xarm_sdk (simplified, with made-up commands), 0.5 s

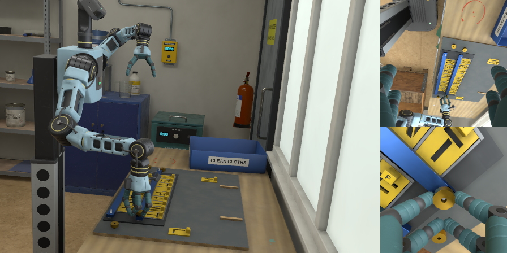R 314 -580 52, -5 -6 -100, 59 -81 2, 20, tips 18 -17 131, 19 19 131, -19 6 128, -19 -7 127. L 301 139 445, -1 -34 -94, 100 0 -1, 112, tips 19 66 131, 19 -66 131, -19 -66 131, -19 66 131. Base. Camera 330 -1801 652, 12 97 -23, 99 -10 7
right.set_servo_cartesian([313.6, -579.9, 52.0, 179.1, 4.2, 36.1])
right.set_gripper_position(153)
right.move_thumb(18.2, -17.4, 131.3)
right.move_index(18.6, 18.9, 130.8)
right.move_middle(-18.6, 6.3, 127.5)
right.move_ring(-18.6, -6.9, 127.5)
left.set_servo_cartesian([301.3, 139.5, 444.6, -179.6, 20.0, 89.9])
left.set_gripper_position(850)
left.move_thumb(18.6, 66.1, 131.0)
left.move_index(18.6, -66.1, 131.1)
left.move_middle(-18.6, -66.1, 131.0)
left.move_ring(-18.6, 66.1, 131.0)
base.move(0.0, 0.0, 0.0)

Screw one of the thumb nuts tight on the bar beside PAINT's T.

right.set_servo_cartesian([315.1, -558.9, 52.7, 178.8, 4.4, -36.8])
right.set_gripper_position(42)
right.move_thumb(18.2, -9.4, 128.4)
right.move_index(18.6, 9.9, 128.0)
right.move_middle(-18.6, 7.4, 127.6)
right.move_ring(-18.6, -8.0, 127.5)
left.set_servo_cartesian([301.9, 139.9, 444.4, -179.6, 20.0, 89.9])
base.move(0.0, -0.1, 0.0)
